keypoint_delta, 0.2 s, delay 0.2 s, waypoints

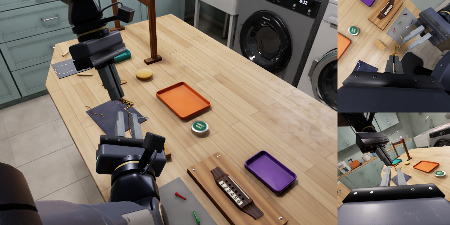R -87 368 396, -19 2 98, 92 35 17, 17. L -116 356 466, 28 90 -33, -44 -18 -88, 4. Camera 584, -1 66 75, 100 1 0

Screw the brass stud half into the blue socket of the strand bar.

R494502503519516507523473501 L505480443490523577467515573
